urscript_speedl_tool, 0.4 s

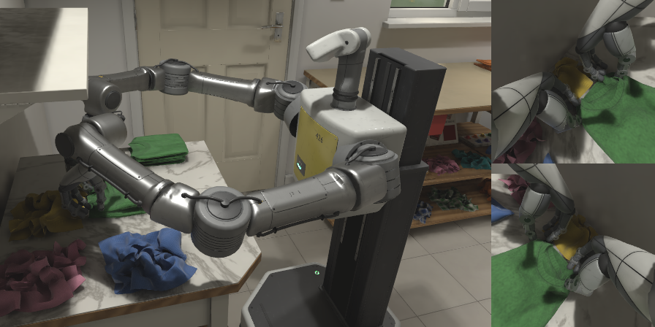R -374 619 976, 23 97 4, -76 20 -61, 20, tips 16 33 134, 25 69 136, 7 69 135, -11 70 131. L -345 619 867, 21 97 10, 98 -21 -4, 20, tips 16 -33 134, 25 -68 135, 6 -69 135, -11 -69 132. Base. Camera 1457, 2 49 87, 100 -5 0

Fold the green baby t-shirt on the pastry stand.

speedl(in_tool([-0.011, 0.031, -0.023, -0.30, -0.11, 0.06]), a=5) # right
rq_move(196) # right
set_thumb([-0.001, -0.004, 0.000]) # right
set_index([0.000, 0.003, 0.000]) # right
set_middle([0.000, 0.003, 0.000]) # right
set_ring([0.000, 0.003, 0.000]) # right
speedl(in_tool([-0.011, -0.030, -0.025, 0.32, -0.10, -0.07]), a=5) # left
rq_move(193) # left
set_thumb([0.001, 0.006, 0.000]) # left
set_index([0.000, -0.007, 0.000]) # left
set_middle([0.000, -0.004, 0.000]) # left
set_ring([0.000, -0.004, 0.000]) # left
set_base([0.000, 0.000, 0.000])
